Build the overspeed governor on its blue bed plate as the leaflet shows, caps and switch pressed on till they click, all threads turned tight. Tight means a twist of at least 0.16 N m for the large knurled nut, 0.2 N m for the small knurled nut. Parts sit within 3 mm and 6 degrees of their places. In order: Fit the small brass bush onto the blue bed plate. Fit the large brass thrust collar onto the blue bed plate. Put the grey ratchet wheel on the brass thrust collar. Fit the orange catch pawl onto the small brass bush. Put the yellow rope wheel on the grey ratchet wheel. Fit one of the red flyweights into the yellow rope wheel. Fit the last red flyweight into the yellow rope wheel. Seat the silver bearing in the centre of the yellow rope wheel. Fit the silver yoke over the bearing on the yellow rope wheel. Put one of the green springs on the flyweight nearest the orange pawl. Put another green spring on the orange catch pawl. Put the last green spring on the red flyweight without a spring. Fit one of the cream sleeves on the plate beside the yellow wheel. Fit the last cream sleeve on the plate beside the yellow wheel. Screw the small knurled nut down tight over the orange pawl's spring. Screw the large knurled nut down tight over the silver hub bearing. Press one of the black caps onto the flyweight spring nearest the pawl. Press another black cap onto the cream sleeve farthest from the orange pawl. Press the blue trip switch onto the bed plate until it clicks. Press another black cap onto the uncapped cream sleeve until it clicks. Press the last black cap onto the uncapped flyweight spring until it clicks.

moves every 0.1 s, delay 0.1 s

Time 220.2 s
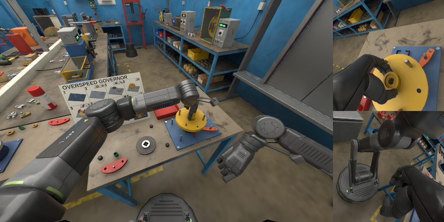C546 R560621283498600502425499434019t516523607i517571608m506544574r490540566l479539560e632581250 L533614351498600490458491410038t516481624i524427626m506428625r490457556l478458551e447572311 E500545

L499504499
L499505499
L499505499
L499502499
L499499499
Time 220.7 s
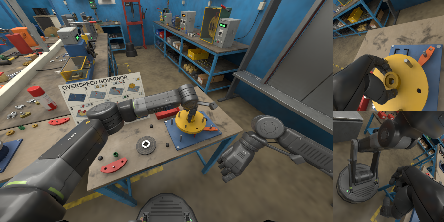C546 R560621283498600502425499434019t516523607i517571608m506544574r490540566l479539560e632581250 L533618351498600490458491410038t516481624i524427626m506428625r490457556l478458551e447574310 E500545

L499496499
hold
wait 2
L499496499
Le501497501
L499497499
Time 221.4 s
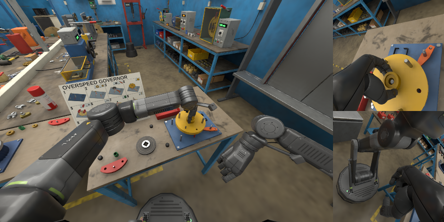C546 R560621283498600502425499434019t516523607i517571608m506544574r490540566l479539560e632581250 L533619351498600490458491410038t516481624i524427626m506428625r490457556l478458551e447575310 E500545

L499497499
L499498499
L499499499
L499499499
L499499499
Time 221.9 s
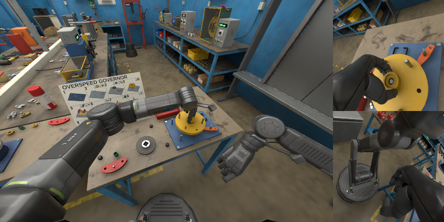C546 R560620283498600502425499434019t516523607i517571608m506544574r490540566l479539560e632581250 L533620351498600490458491410038t516481624i524427626m506428625r490457556l478458551e447575310 E500545

hold
hold
hold
L499498499
L499501499
